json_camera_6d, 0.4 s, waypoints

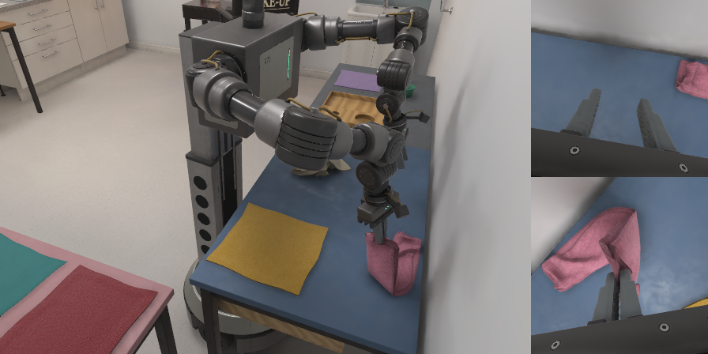R 304 157 1014, 20 84 51, -77 46 -44, 4. L 443 -52 1241, 31 86 41, -44 51 -74, 46. Base. Camera 1668, 2 -81 -59
{"right": {"position": [0.304, 0.157, 1.014], "rotation": [0.603, 0.299, -0.739, -0.771, 0.455, -0.445], "gripper": 0.004}, "left": {"position": [0.443, -0.052, 1.241], "rotation": [0.844, -0.055, -0.534, -0.436, 0.510, -0.742], "gripper": 0.046}, "base": [0.000, 0.000, 0.000]}

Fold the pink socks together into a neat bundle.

{"right": {"position": [0.362, 0.145, 1.060], "rotation": [0.783, 0.065, -0.619, -0.547, 0.547, -0.634], "gripper": 0.000}, "left": {"position": [0.443, -0.052, 1.241], "rotation": [0.844, -0.055, -0.533, -0.436, 0.510, -0.742], "gripper": 0.046}, "base": [0.000, 0.000, 0.000]}
